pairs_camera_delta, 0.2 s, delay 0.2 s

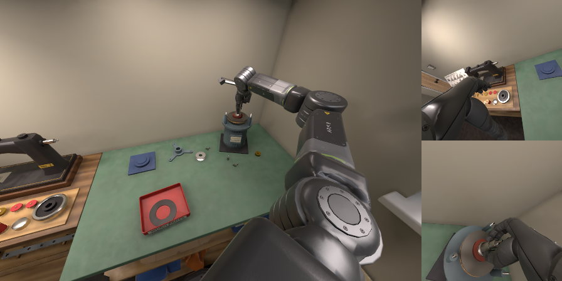R 153 -177 809, -1 75 66, 26 -63 73, 19, tips 15 27 125, 24 60 125, 5 62 126, -10 43 55, -22 42 51. L -479 47 299, -1 76 65, 69 47 -54, 96, tips 15 12 123, 21 -106 124, 4 -106 125, -13 -107 122, -28 -104 102. Base. Head -44 40. Camera 652, 1 -76 -65

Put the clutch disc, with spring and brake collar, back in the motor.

R: position x=+0 y=-9 z=-9 rotation rx=-0.1 ry=+0.1 rz=+0.0 grip=+18 thumb thumb_x=+0 thumb_y=-10 thumb_z=-1 index index_x=+0 index_y=+13 index_z=+0 middle middle_x=+0 middle_y=+13 middle_z=-1 ring ring_x=+0 ring_y=-2 ring_z=+4 little little_x=+0 little_y=-1 little_z=+3 | L: position x=+0 y=+0 z=+0 | base forward=+0 left=+0 turn_left=+0.0
